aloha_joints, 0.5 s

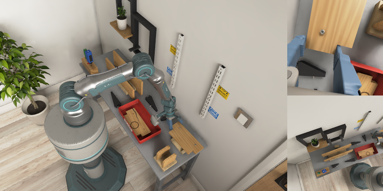R joints 38 64 94 -49 22 -65, 449 -421 63, -8 -29 -95, -95 31 -1, 75. Torso joints 266. Base. Camera -306 -725 1373, 51 38 -77, 61 -79 2
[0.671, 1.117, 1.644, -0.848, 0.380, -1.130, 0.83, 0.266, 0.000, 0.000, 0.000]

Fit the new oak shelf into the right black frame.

[0.663, 1.087, 1.666, -0.878, 0.398, -1.097, 0.67, 0.266, 0.000, 0.000, 0.000]
